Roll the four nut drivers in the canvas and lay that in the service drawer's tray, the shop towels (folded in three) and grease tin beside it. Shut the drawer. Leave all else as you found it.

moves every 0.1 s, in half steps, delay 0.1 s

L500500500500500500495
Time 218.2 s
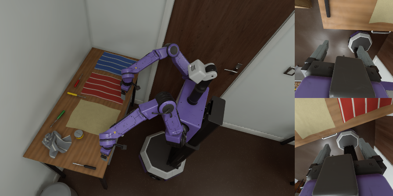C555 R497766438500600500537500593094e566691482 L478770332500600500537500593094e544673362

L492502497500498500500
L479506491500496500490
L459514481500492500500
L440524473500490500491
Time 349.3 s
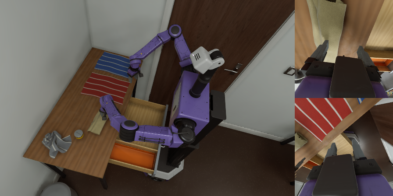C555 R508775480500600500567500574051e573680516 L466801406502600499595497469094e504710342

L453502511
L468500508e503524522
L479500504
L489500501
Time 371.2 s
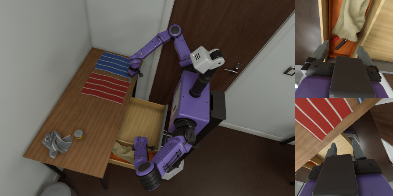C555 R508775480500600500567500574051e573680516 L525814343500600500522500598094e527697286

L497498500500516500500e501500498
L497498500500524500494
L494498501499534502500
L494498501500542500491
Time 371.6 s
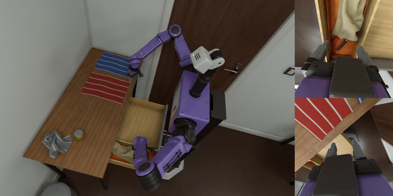C555 R508775480500600500567500574051e573680516 L524814343500600500533500594094e527697286

L493496499500544500500
L493496499500544500500
L494498498500544500497
L494498498500544500494
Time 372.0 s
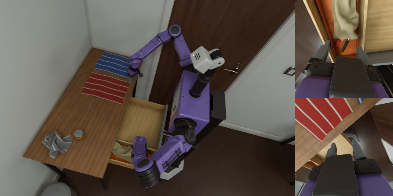C555 R508775480500600500567500574051e573680516 L523813343500600500558500582082e525695289

L492498497500544500500
L491498498500542500497
L492498497500542500500e498488506
L492498497500540500496
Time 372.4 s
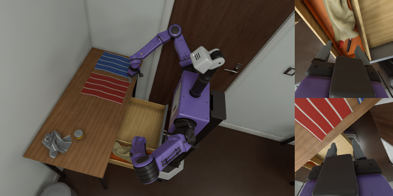C555 R508775480500600500567500574051e573680516 L521813343500600500578500563076e523692291

L491498495500540500500
L490500497500538500497
L490500497500538500500
L491500495500538500497
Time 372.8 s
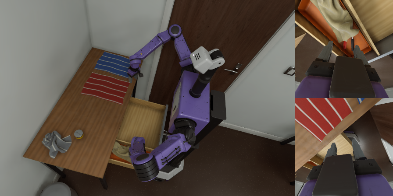C555 R508775480500600500567500574051e573680516 L520813342500600500591500541069e523690293

L489498494500538500500
L489498494500536500497
L489500494500536500500
L489500494499536502496
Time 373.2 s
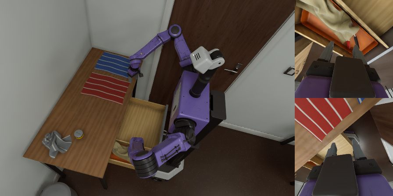C555 R508775480500600500567500574051e573680516 L518813341500600500598500519063e522687296

L489500494499534502500e499494504
L489498494500534500497e500494503
L491500493500534500500e500492503
L489502491500534500497e496492512
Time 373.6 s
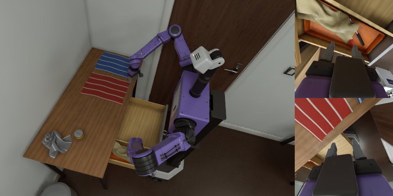C555 R508775480500600500567500574051e573680516 L516813340500600500600500497056e521686297

L489514491500532500500
L486528492500530500500
L489550491500526500500
L490560490500520500497
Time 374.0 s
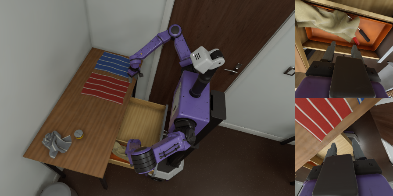C555 R508775480500600500567500574051e573680516 L514816339500600500597500477053e520686299

L493554492500514500500
L495536493
L498516499502504501500
hold
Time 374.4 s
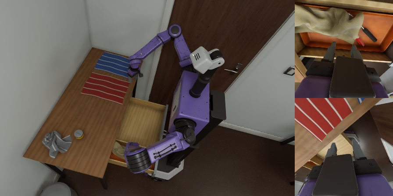C555 R508775480500600500567500574051e573680516 L512825337500600500595500468050e516694301

L500500500
L500500500
hold
L500504500
L502522501500502500500
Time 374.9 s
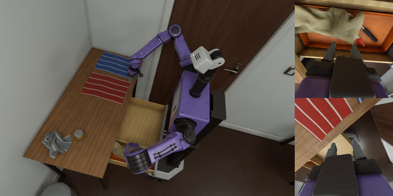C555 R508775480500600500567500574051e573680516 L512825337499600500595501468050e516695301

L502542501498504499500
L503558500498506499500
L503558500500506500500
L502540501
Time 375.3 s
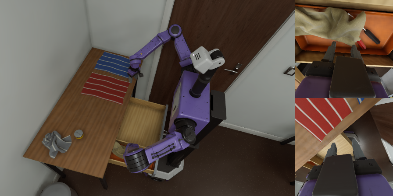C555 R508775480500600500567500574051e573680516 L513831337500600499594500466050e513700302

hold
L500502500500500500500
hold
hold
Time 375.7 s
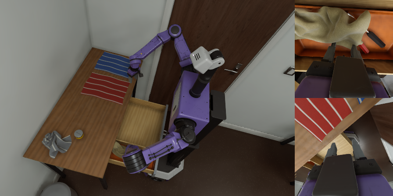C555 R508775480500600500567500574051e573680516 L513837338500600500594500465050e512705303

hold
L500502500
L500506500
L500510500
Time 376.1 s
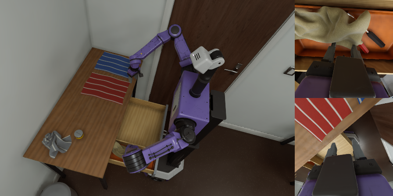C555 R508775480500600500567500574051e573680516 L513837337500600500594500465050e512705303

L500512500
L498512499
L500512500
L500512500
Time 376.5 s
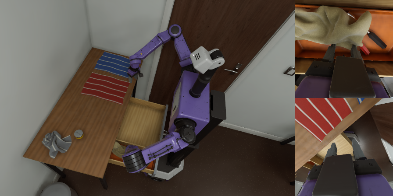C555 R508775480500600500567500574051e573680516 L513839337500600500594500465050e512707304

L500512500
L500514500
L500514500
L500512500
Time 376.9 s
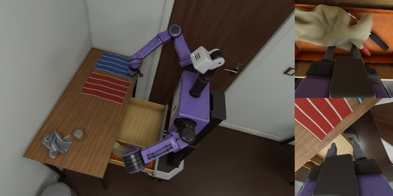C555 R508775480500600500567500574051e573680516 L513841337500600500594500465050e512709304

L500500500
hold
hold
hold
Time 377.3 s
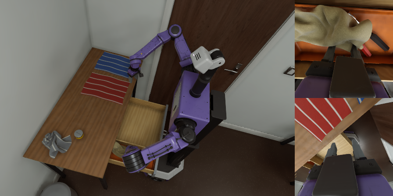C555 R508775480500600500567500574051e573680516 L513841338500600500594500465050e511709304

hold
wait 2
L500502500
L500504500
hold
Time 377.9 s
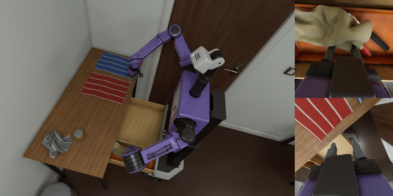C555 R508775480500600500567500574051e573680516 L513841338500600500594500465050e511709304

hold
hold
L500504500500500500495
hold
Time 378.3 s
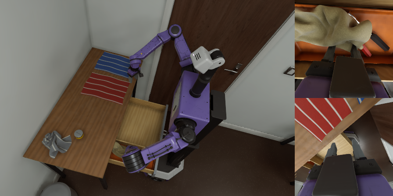C555 R508775480500600500567500574051e573680516 L513841338500600500594500465050e511709304

hold
hold
L501504498501500498495
hold
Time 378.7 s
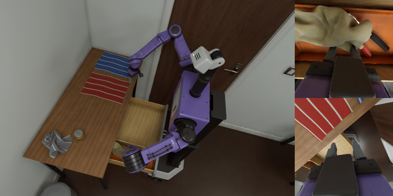C555 R508775480500600500567500574051e573680516 L513841338500600500594500465040e511709304

hold
hold
L500504497500500500495
hold
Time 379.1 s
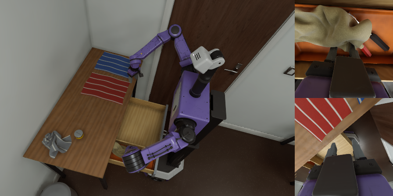C555 R508775480500600500567500574051e573680516 L513841338500600500594500465035e512709304

hold
hold
L500504500500500500495
hold
hold
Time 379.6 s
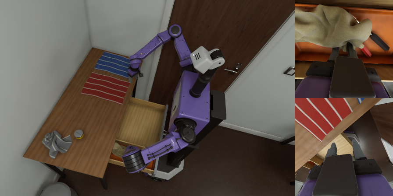C555 R508775480500600500567500574051e573680516 L513841338500600500594500465030e512709304

hold
L500506500500502500495
hold
L500504497
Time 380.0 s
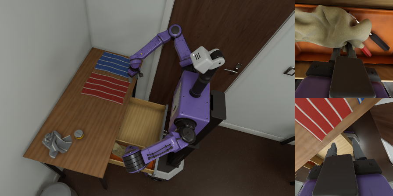C555 R508775480500600500567500574051e573680516 L513841338500600500593500464025e512709304

L500504497500500500500
L500504497500500500495
hold
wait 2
L500504500500500500495
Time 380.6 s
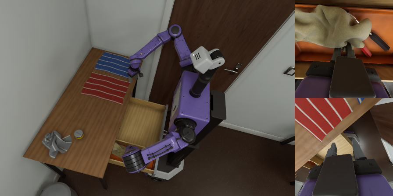C555 R508775480500600500567500574051e573680516 L513841337500600500593500464020e512709304

L500506500
hold
L500504500
L500504500500500500495
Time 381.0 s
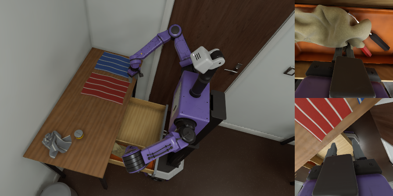C555 R508775480500600500567500574051e573680516 L513841338500600500593500464015e512709304

hold
L498504499500500500497
hold
L501506498500500500497
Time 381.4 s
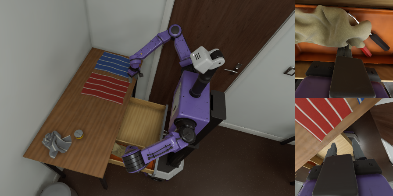C555 R508775480500600500567500574051e573680516 L513841338500600500593500464005e512709304

L501504498
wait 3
L501506498500500500504
hold
hold
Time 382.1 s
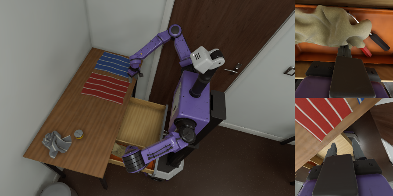C555 R508775480500600500567500574051e573680516 L513841338500600500593500464002e512709304

L501504498
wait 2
L500502500
L500500500
L500494500500498500500
L500486500
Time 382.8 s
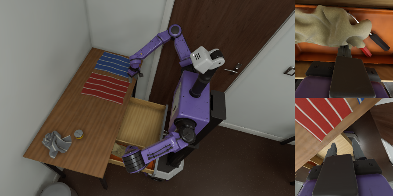C555 R508775480500600500567500574051e573680516 L513841338500600500593500464002e512709304

L500478503
L502474504500498497500
L502470504500496497500
L499470504
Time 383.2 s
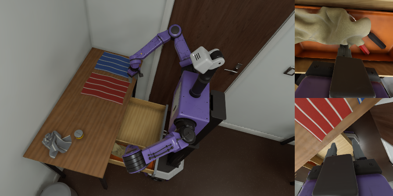C555 R508775480500600500567500574051e573680516 L513837338500600500594500465002e512706303

L501470506500498500500
L502470504500498500500
L502468504
L500468503500496500500
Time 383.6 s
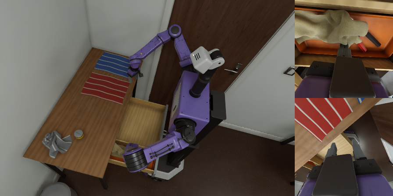C555 R508775480500600500567500574051e573680516 L513832339500600500594500467002e513701303

L501470506
L499470504
L501470506498498499500
L499470504
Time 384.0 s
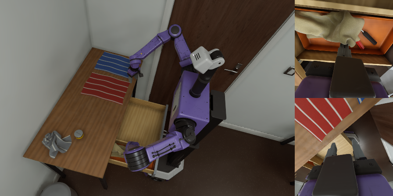C555 R508775480500600500567500574051e573680516 L513826340500600500595500469002e514696303

L499470507500496500500
L498468506
L498468506e511474499
L499470504500498500500e510474500
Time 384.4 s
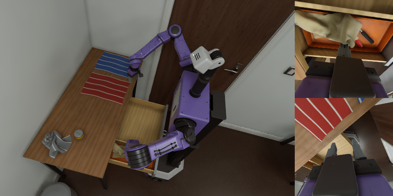C555 R508775480500600500567500574051e573680516 L513820341500600500596500470002e515690304

L498470506e510474500
L498470506500496500500e510472503
L497470508e511472506
L498470506e511472506
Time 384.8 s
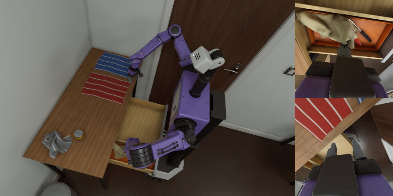C555 R508775480500600500567500574051e573680516 L512814342500600500596500472002e517685304

L497470508498498499500e510472503
L497468508e512474504
L497470508500498500500e513474503
L498470506500498500500
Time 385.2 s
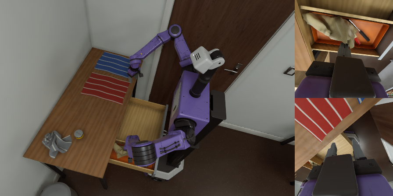C555 R508775480500600500567500574051e573680516 L512809343500600500596500473002e519680304

L495470506
L495470506500498500500
L495474506
L498480506
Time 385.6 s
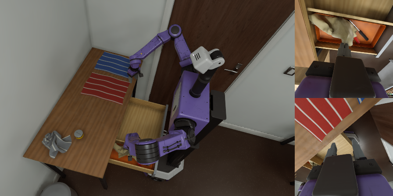C555 R508775480500600500567500574051e573680516 L511803344500600500597500474002e522676305

L498486503
L499492502
L499496502500498500500
hold
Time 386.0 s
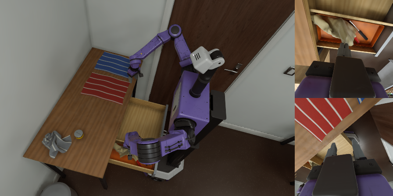C555 R508775480500600500567500574051e573680516 L511801345500600500597500474002e524673305

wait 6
L500498500
L499496502
L499492504
L498488506
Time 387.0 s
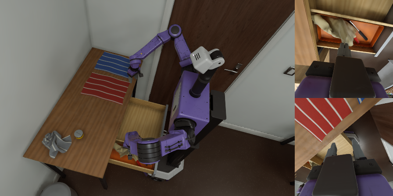C555 R508775480500600500567500574051e573680516 L510801345500600500597500475002e524673305

L498482509
L498480509500498500500
L497476510
L497476510
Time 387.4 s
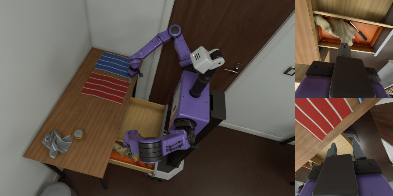C555 R508775480500600500567500574051e573680516 L510798346500600500597500476002e525671305

L497476510
L497476510500498500500
L497474510
L497474510
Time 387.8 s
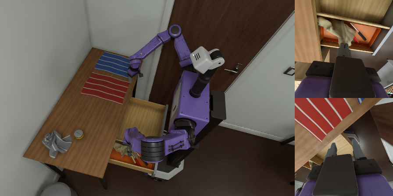C555 R508775480500600500567500574051e573680516 L509794348500600500597500476002e527669305

L497474508e514494488
L497474508
L497474508501498498500
L498474506
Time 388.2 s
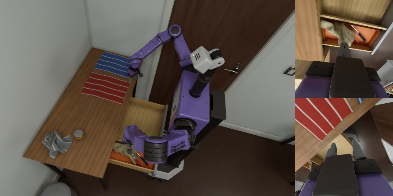C555 R508775480500600500567500574051e573680516 L509789350500600500597500477002e530667304

L496474505
L496474505
L496474505
L498474503
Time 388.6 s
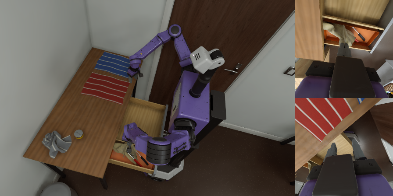C555 R508775480500600500567500574051e573680516 L508784351501600500597500478002e532665303

L498474503
L498474503
L498474503
L498474503
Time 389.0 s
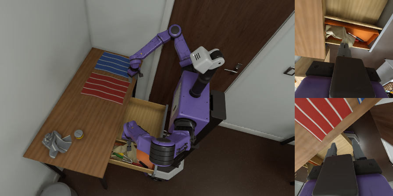C555 R508775480500600500567500574051e573680516 L507780351501600500597500478002e535664301

L498474503
L498474503
L498474503
L498474503e516498490
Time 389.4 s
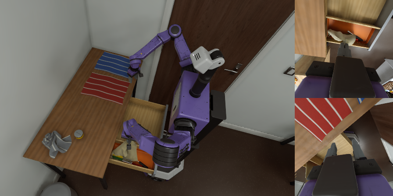C555 R508775480500600500567500574051e573680516 L507775352501600500598500478002e538662300

L496474502e514498488
L497476500e515498491
L497478500e512494494
L499482502e511496496
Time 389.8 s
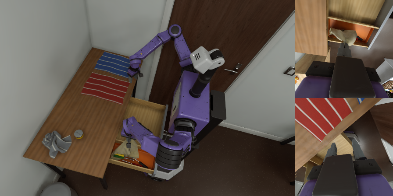C555 R508775480500600500567500574051e573680516 L506770352501600500597500478002e541661298

L499486502e507498498
Le504498498
L498496499
hold
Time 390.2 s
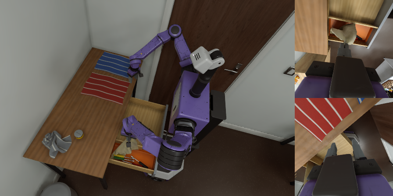C555 R508775480500600500567500574051e573680516 L506768353501600500597499478002e543661298

hold
hold
hold
hold
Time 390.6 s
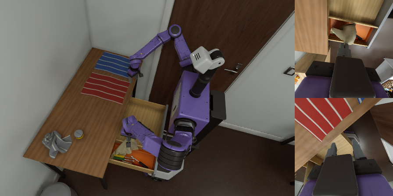C555 R508775480500600500567500574051e573680516 L506768352501600500597499478002e543661298

hold
hold
hold
hold
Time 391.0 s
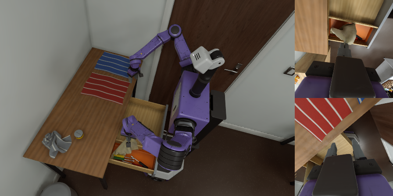C555 R508775480500600500567500574051e573680516 L506768352501600500597499478002e543661298

hold
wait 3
L500496500499500502500
L499494502
L499488502500500503500
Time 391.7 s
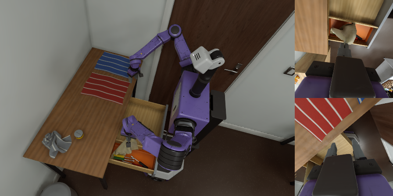C555 R508775480500600500567500574051e573680516 L506768352501600500597499478002e543661298

L498482503502500504500
L498476503502500504500
L495472503501500506500
L493468505501500506500
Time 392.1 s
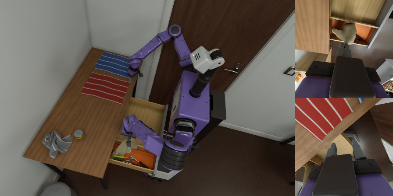C555 R508775480500600500567500574051e573680516 L505765353498600501597502478002e545660297

L492466507501500508500e522494492
L493466509501500508500e519504482
L493466509501500508500e510524465
L491464508503500510500e506538454
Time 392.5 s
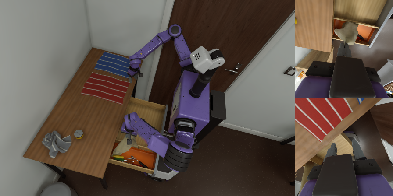C555 R508775480500600500567500574051e573680516 L504759354494600501597507478002e549659296

L488464509503500510500e500542454
L488464509503500510500e500538462
L490464510503498510500e499532472
L490462513501498511500e500526477
